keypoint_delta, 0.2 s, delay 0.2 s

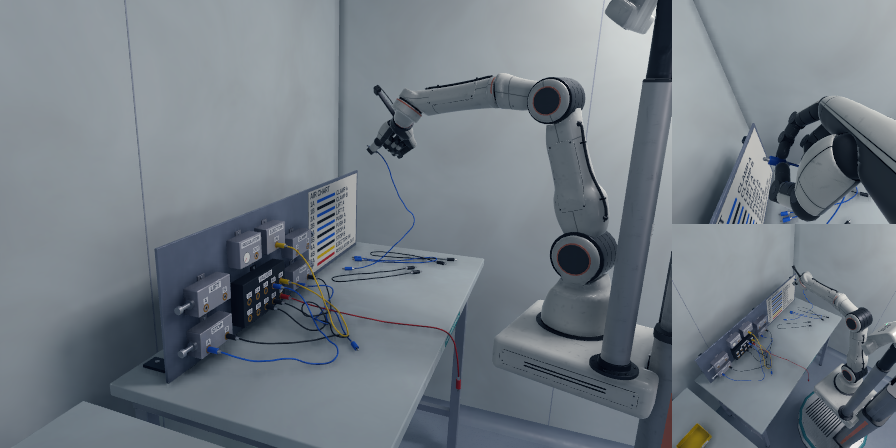R 128 214 1719, -57 71 42, 57 -3 82, 0, tips 25 52 155, 33 78 157, 9 64 88, -15 61 79, -32 60 72. Base. Camera 1471, 0 26 97, 100 -1 0

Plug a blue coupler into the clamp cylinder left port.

R506391492488482509487481510t504517491i496486491m500500500r500500500l500500500 B500500500
